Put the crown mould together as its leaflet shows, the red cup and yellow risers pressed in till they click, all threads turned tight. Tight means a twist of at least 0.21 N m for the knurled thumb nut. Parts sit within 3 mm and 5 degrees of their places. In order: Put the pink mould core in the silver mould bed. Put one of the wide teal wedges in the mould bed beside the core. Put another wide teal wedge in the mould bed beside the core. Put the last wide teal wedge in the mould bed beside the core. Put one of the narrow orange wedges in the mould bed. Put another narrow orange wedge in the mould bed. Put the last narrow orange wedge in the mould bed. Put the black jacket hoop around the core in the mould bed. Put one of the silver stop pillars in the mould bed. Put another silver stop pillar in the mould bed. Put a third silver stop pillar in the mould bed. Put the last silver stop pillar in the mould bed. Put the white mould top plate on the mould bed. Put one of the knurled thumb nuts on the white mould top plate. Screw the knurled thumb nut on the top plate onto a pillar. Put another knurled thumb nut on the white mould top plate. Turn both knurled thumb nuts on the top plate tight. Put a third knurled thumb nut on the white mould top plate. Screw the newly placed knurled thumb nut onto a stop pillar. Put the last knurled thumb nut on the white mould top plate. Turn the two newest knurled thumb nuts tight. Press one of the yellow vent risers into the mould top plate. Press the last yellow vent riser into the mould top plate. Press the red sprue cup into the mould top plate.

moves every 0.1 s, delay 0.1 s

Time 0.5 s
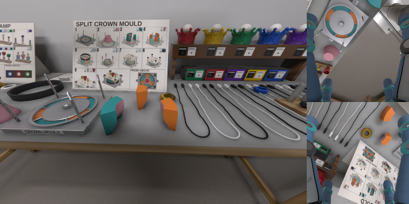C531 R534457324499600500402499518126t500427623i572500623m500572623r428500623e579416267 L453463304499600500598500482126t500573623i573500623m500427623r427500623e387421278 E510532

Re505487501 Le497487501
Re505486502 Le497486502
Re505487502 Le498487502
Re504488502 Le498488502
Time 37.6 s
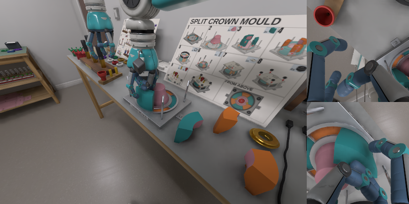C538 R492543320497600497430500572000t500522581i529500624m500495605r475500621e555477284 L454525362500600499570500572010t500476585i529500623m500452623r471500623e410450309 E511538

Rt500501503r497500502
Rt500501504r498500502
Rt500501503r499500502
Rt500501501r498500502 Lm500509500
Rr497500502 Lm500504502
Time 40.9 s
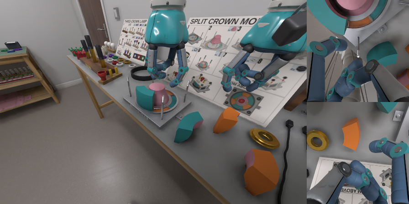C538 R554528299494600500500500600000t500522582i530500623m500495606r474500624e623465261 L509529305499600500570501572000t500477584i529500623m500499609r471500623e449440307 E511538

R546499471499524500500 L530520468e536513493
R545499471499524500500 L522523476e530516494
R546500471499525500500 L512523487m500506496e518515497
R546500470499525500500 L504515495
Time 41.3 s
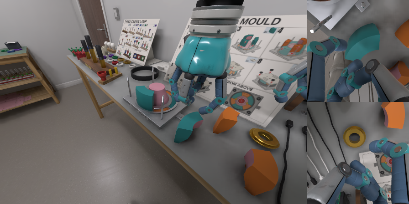C538 R575529286494600501537501593000t500522581i530500623m500495606r474500624e637461240 L521538293499600500570501572000t500477584i529500623m500500609r471500623e462447304 E511538

R545500470500524500500t500501502 L500506498
R544500470500524500500
R545500469499524500500t500501503
R545500469499525500500t500501504 L500498500
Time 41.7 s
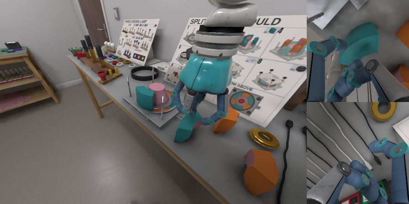C538 R595529273495600503568501573000t500522581i530500623m500495605r474500624e643454215 L521541293499600500570501572000t500477584i529500623m500500608r471500623e462448304 E511538

R545500469499525500500
R545501469499524500500t500501501
R544501468499524500500 Lm500506496
R544501468499524500500
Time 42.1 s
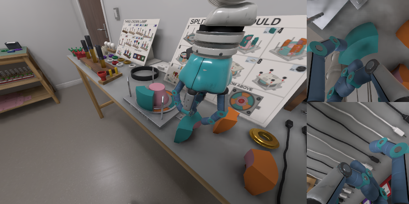C538 R615530260496600504590503542000t500522581i530500623m500495606r474500624e640445193 L521541293500600500570501572000t500478584i529500623m500500608r471500623e462448304 E511538

R544501468499524500500
R544501468499525500500e486487471
R543501468499525499500t500501502
R543501467499524499500
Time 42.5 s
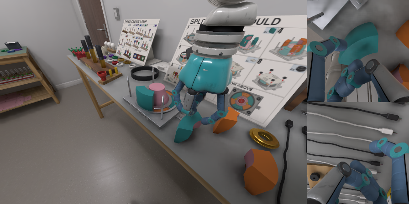C538 R635531246497600504600503506000t500522581i530500623m500495605r474500624e634438181 L521541293500600500570501572000t500477584i529500623m500500608r471500623e462448304 E511538

R543502466499524500500t500501503
R543502466499524500500t500501504
R543502466499524500500
R543502466499524499500t500501501
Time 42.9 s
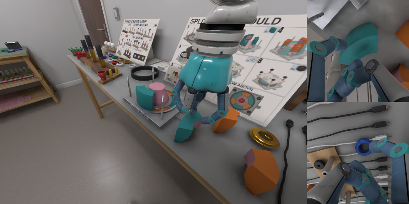C538 R654532231498600503595503469000t500522582i530500623m500495606r474500624e630435176 L521540293500600500570500572000t500478584i529500623m500500608r471500623e462447304 E511538

R541502465499525499500e500503496
R541502464499525500500
R541502464499524500500
R540503463498523499500
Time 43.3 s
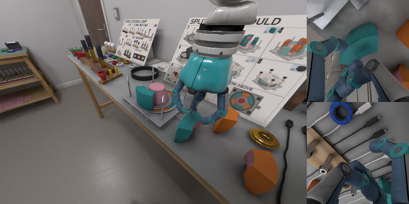C538 R673534216499600502577502436000t500522581i530500623m500495606r474500624e631437175 L521541293500600500570500572000t500477584i529500623m500500608r471500623e462448304 E511538

R539503463498521499500t500501502
R538504461499518500500
R537505459499515500500t500501503 Lm500506496
R533505459499512500500t500501504
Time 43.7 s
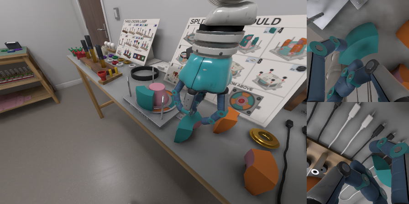C538 R690536199499600501554501416000t500522581i530500623m500495605r474500624e635442180 L521541293500600500570500572000t500477584i529500623m500500608r471500623e462448304 E511538

R528506458499508500500
R519506463500505499500t500501501
R508505471
R500503482
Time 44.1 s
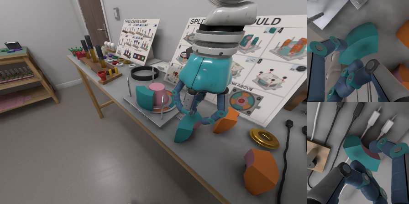C538 R701539182500600500545500410000t500522581i530500623m500495606r474500624e639448185 L521541293500600500570501572000t500477584i529500623m500500608r471500623e462448304 E511538

R499501492
hold
Rt500501502
hold
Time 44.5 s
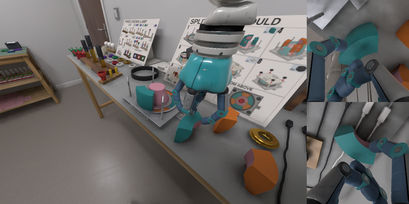C538 R701540179500600500545500410000t500522581i530500623m500495605r474500624e639448186 L521541293500600500570501572000t500477584i529500623m500500608r471500623e462448304 E511538

Rt500501503
Rt500501504
R499500500
Rt500501501
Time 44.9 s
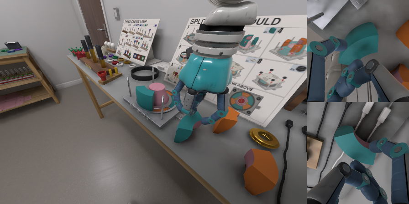C538 R700540179500600500545500410000t500522582i530500623m500495606r474500624e639448186 L521541293500600500570501572000t500478584i529500623m500500608r471500623e462448304 E511538

hold
hold
L499505500
L499512500
R499499500t500501502 L499514499
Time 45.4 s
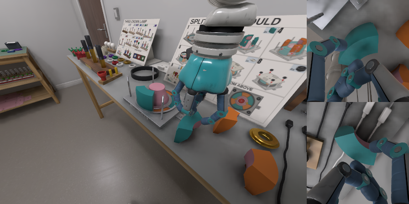C538 R700540179500600500545500410000t500522581i530500623m500495605r474500624e639448186 L521543293500600500570501572000t500477583i529500623m500500608r471500623e463450304 E511538

L499512499500500499500
Rt500501503 L500506499
Rt500501504 L500501499
hold
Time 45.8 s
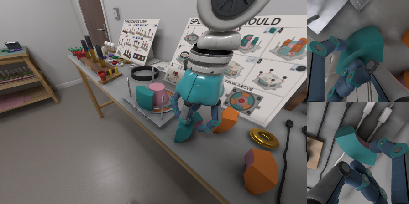C538 R700540179500600500545500410000t500522581i530500623m500495605r474500624e639448185 L521547293500600499570500572000t500477584i529500623m500500608r471500623e463452305 E511538

Rt500501501
Li494500500r506500500
hold
Li494500500r506500500
Li495500499m500506496r505500499
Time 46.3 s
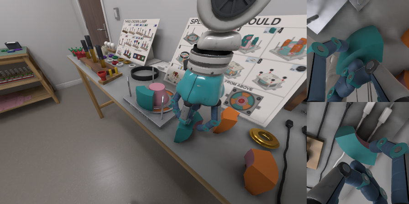C538 R700540179500600500544500410000t500522581i530500623m500495606r474500624e639448185 L521547293500600499570500572000t500477584i524500623m500500608r476500624e463452305 E511538

Rt500501502 Li496500500r504500500
hold
Rt500501503 Lt500499499i496500500r503500500
Rt500501504 Li494500499r505500499
